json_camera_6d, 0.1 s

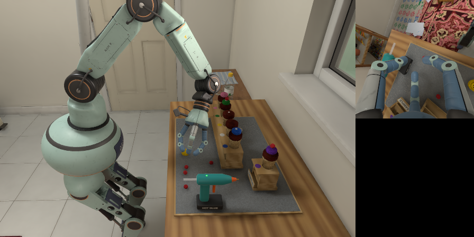R 42 114 860, -27 96 -10, 9 13 99, 37, tips 0 -26 147, 24 14 147, -23 14 147. Base. Camera 1487, -3 -83 -56
{"arm": {"position": [0.042, 0.114, 0.860], "rotation": [-0.958, -0.262, 0.117, 0.086, 0.128, 0.988], "gripper": 0.037, "thumb": [0.000, -0.026, 0.147], "index": [0.024, 0.014, 0.147], "middle": [-0.023, 0.014, 0.147]}, "base": [0.000, 0.000, 0.000]}

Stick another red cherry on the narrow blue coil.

{"arm": {"position": [0.033, 0.127, 0.862], "rotation": [-0.938, -0.290, 0.192, 0.243, -0.153, 0.958], "gripper": 0.030, "thumb": [0.000, -0.022, 0.147], "index": [0.020, 0.011, 0.147], "middle": [-0.019, 0.011, 0.147]}, "base": [0.000, 0.000, 0.000]}
